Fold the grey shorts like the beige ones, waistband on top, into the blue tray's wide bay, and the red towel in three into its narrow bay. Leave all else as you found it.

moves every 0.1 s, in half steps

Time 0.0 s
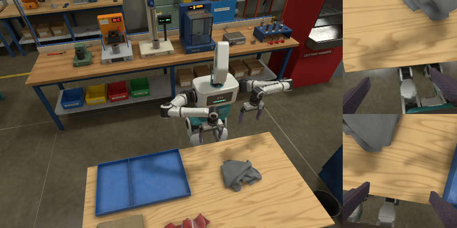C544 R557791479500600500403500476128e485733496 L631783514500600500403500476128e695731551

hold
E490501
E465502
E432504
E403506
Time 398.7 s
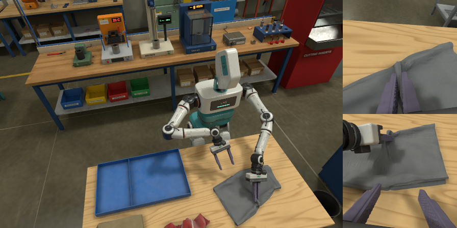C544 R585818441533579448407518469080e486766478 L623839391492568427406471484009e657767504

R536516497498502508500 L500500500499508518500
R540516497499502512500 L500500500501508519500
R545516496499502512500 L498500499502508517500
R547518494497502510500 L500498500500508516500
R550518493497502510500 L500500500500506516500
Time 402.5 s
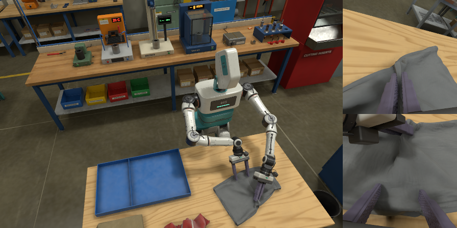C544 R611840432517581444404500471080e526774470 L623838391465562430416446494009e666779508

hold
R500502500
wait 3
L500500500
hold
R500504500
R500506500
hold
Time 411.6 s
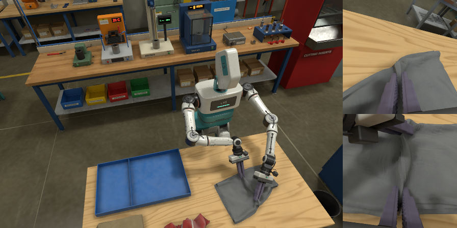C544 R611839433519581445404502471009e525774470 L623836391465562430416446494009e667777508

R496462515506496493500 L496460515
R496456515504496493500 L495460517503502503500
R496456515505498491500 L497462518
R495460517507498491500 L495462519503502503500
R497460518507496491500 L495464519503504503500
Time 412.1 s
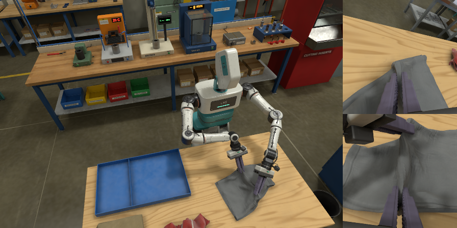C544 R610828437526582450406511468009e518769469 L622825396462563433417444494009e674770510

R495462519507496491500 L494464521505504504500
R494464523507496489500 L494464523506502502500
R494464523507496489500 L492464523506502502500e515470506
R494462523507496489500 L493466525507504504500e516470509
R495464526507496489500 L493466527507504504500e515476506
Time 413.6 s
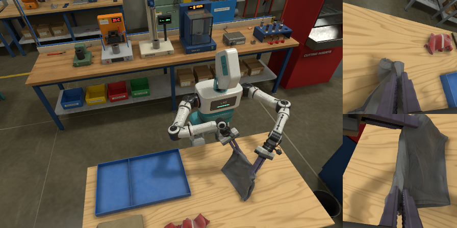C544 R604801460551582474416542466008e497762473 L616800419452572450421440489009e685754517

R491472533510496492500 L491474533510504503500e506478508
R491474533510496494500 L490472535508504502500
R490476535512498495500 L490474535508504502500
R490476535512498493500 L490476535510504503500
R490476537512496493500 L490478535510504503500
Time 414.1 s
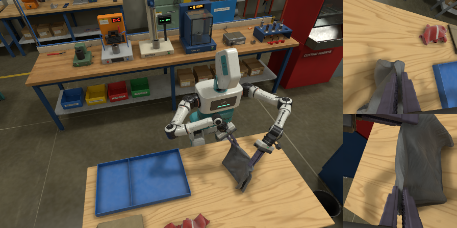C544 R601794469557581483420550468008e492761475 L613793428449575458422439487009e687749520

R490476537512496493500 L490476537510504503500
R492476537512496495500 L492476537508504502500
R492480537512496495500 L492480535508504502500
R494488523 L494488521
R498496508 L496494507502502501500
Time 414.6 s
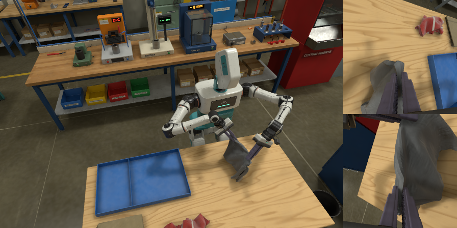C544 R599789477561579491423556470008e488760477 L611788436447577464422439486009e689747522

hold
L501500498
hold
hold
hold
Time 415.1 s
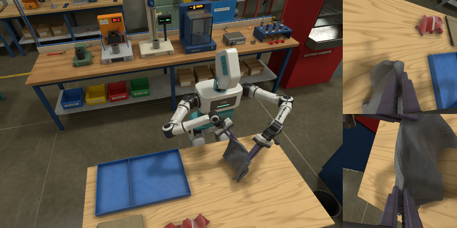C544 R599789477560579492423556470008e488760477 L611788436447577464422439486009e689747522

hold
hold
hold
hold
hold
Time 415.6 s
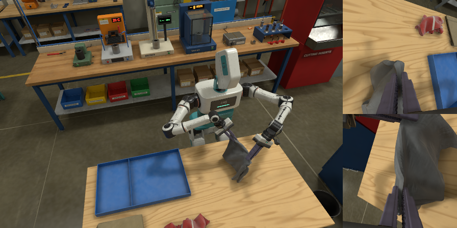C544 R600789477560579492423556470008e488760477 L611788436447577464422439486009e689747522

hold
hold
hold
hold
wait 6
R499496502 L500494500e499490502
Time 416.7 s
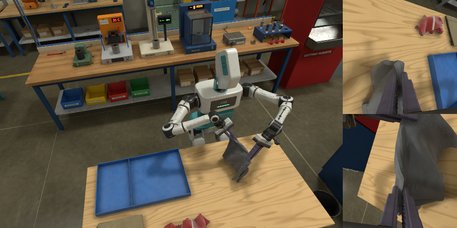C544 R600789477560579492423556470008e488760477 L611788436447577464422439486009e689747522

R499482502e498482501 L500482500e499478502
R500466500e498466501 L500466500e500466500
R500454500e500456500 L499454502e500458500
R499448502e500454500 L499448502e498454499
R499454502e500458500 L500454500e500458500
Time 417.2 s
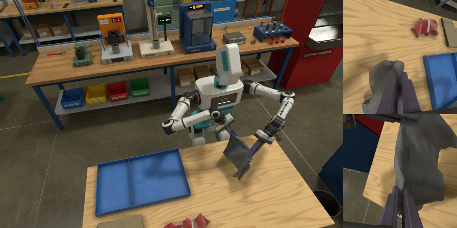C544 R599778477560579492423556470008e488751477 L611777436447577464422439486009e689737522

R500458500e500460500 L500458500e500460500
R500462500e500462500 L500462500e500462500
R500466500e498466501 L502464501e500464500
R500474500e498470501 L500474500e502470501
Re498484501 Le501480498
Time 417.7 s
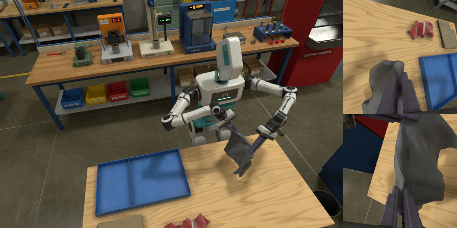C544 R600769477560579491423556470008e488741477 L611769436447577464422439486009e689727522

L500500500
hold
hold
hold
hold
hold
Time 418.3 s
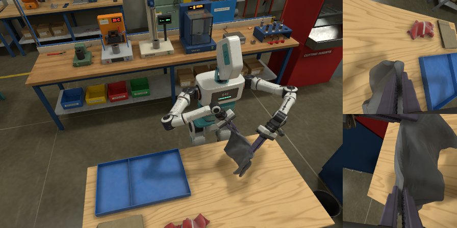C544 R599770477560579492423556470008e488741477 L611769436447577464422439486009e689726522

hold
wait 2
B497500495
B491500482
B482501465
L495496503 B474501450
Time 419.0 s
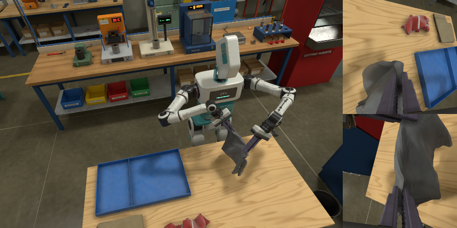C544 R591770480560579487421556476008e482741486 L600769439444577469421439491009e685726520

R495498505 L495496503 B468501440
L498496502500500500500 B466502435
B466502436
B469502442
B475501452
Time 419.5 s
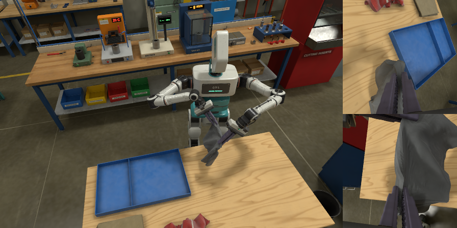C544 R566770498555579474417556495008e461741528 L564769455439577482421439510009e666726514

B483501466
B492500483
R504500496 L504502496 B499500494
B501500492
L502500500 B501500483
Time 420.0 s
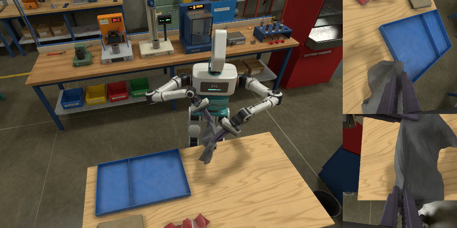C544 R560770501553579470417556500008e456741541 L556769459437577487422439515009e660726512

B500500473
L496498502 B499500465
B499500458
R498500502 B500500451
B500500444
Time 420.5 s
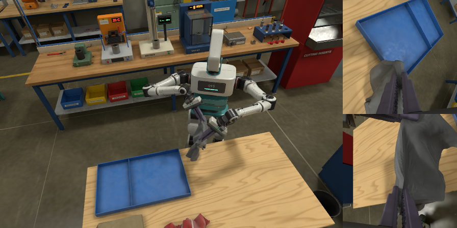C544 R545770505548579462418556513008e449741559 L534769464436577496425439527009e647726501

L498500500 B500500438
B500500432
B500500428
L500498500 B500500425
B500500422
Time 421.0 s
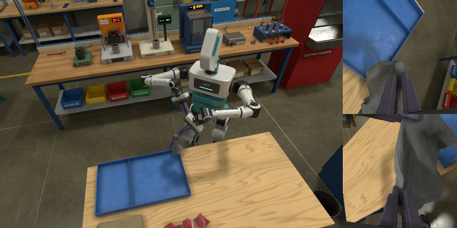C544 R520770517536579451425556534008e442741593 L499769480437577514435439546009e618726485

R498500501500502500500 B500500420
B500500419
B500500418
B500500419
R501498501 B500500421
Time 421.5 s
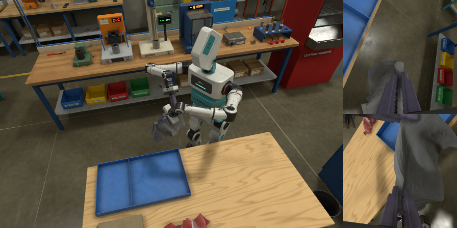C544 R497770538519579442439556556008e446741634 L465769509445577532452439563009e580726478

B500500424
B500500427
B500500432
R501500498 B500500437
B500500443
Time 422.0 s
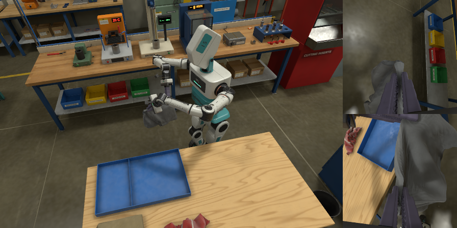C544 R483770560503579439456556570008e460741667 L445769541455577545471439574009e547726481

B500500449
B500500456
B500500463
B500500471
L501498498 B500500479
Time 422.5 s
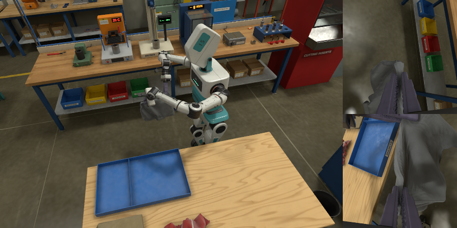C544 R478770574494579439467556576008e472741685 L438769560462577551482439577009e528726487

R501498498 L501498496 B500500488
B501500496
B506500500
B514500501
R498502499 L498502499 B524500500
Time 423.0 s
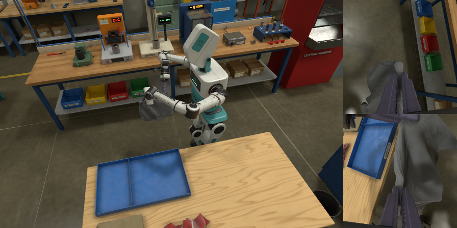C544 R474769574493579439468556576008e471741686 L434769560462577552483439577009e524726487

R498502499501498498500 B534500500
B542500500
B548500500
B554500500
B560500500
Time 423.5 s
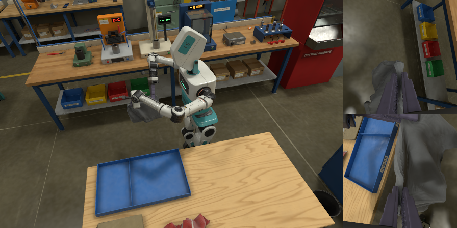C544 R450769566494579439467556576008e449741678 L409769553462577552483439577009e501726479

B564500500
B567500500
B568500500
B568500500
B568500500
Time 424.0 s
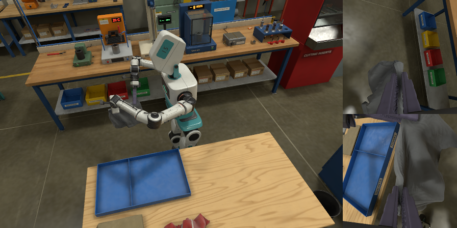C544 R414770554494579439467556576008e414741667 L374769541463577552483439577009e466726468

B566500500
B562500500
B557500500
B552500500
B546500500
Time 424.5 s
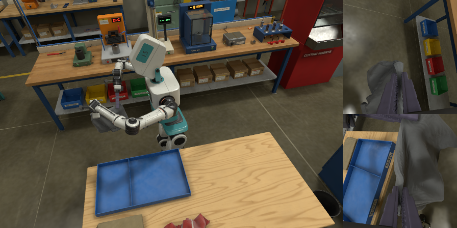C544 R384770545494579439467556576008e382741657 L343769531463577552483439577009e434726458

B538500500
B530500500
B521500500
B512500500
B504500502
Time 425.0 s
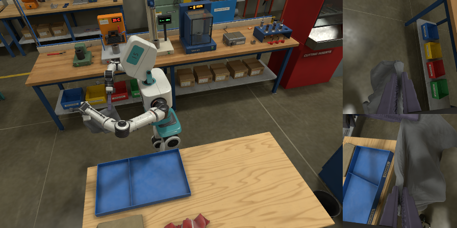C544 R371770541494579439467556576008e368741652 L331769527463577552482439577009e420726453

B500500507
B501500515
B503500524
R499500497 B505500532
L499500496 B506500540
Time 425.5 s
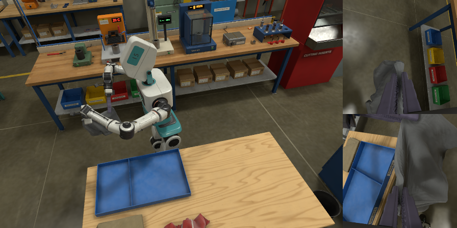C544 R373770532499579439461556573008e361741645 L334769516458577549476439576009e427726450

R501500498 B506500548
R501500498 B507501556
B508501562
L501500498 B509500567
B509500571
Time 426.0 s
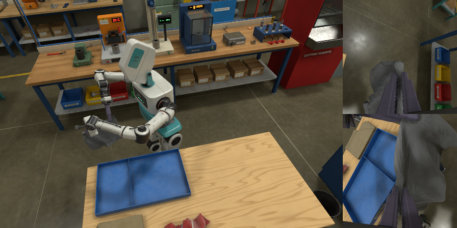C544 R380770509513579441445556562008e343741617 L346769484448577538459439568009e450726442

L502498501 B509501575
B510501578
B510501581
L500500500500498500500 B510501581
B510501581
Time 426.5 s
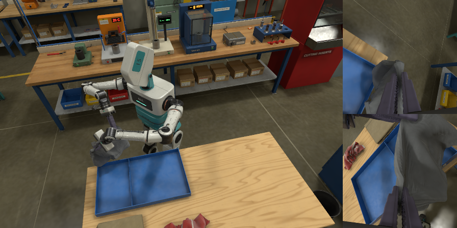C544 R396770483531579447429556543008e329741575 L371769448439577520441439552009e484726439

R503498500 B510500580
B510500578
B509501575
B509501571
B508501566
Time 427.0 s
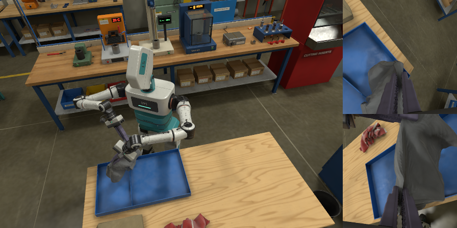C544 R419770463544579458420556521008e328741532 L405769423436577502428439533009e515726447

B508500560
B507500554
R498500501 B506500547
B505500540
L498498500 B504500532
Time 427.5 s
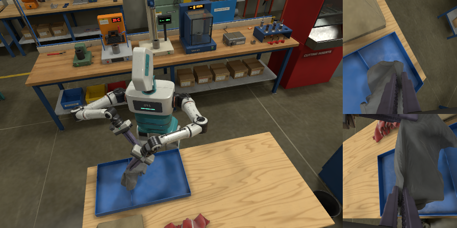C544 R436770454551579467417556506008e334741503 L429769412436577490423439519009e535726457

R498498502 L498498500500502500500 B503500523
B501500514
R498498502 L496500503
R498500502
hold
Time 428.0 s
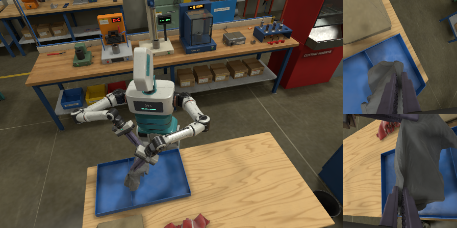C544 R439770453552579469417556503008e336741497 L433769411437577488423439517009e539727460

hold
hold
hold
hold
L500500500
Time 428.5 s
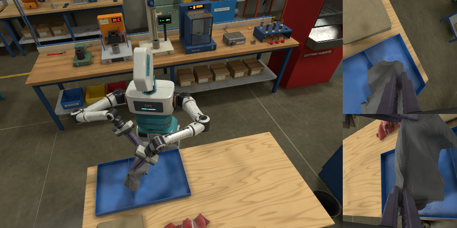C544 R439770453552579469417556503008e336741497 L433769411437577488423439517009e539726460

hold
hold
hold
hold
hold
